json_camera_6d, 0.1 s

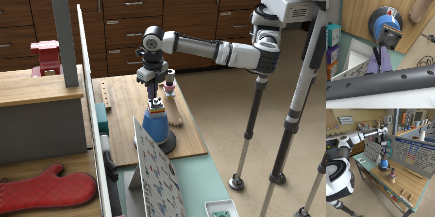R -38 -48 1362, -3 78 63, 66 -45 60, 4. Base. Camera 1865, 3 -79 -62
{"arm": {"position": [-0.038, -0.048, 1.362], "rotation": [-0.747, -0.436, 0.502, 0.664, -0.450, 0.597], "gripper": 0.004}, "base": [0.000, 0.000, 0.000]}

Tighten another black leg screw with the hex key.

{"arm": {"position": [-0.039, -0.047, 1.364], "rotation": [-0.561, -0.533, 0.634, 0.827, -0.331, 0.453], "gripper": 0.000}, "base": [0.000, 0.000, 0.000]}
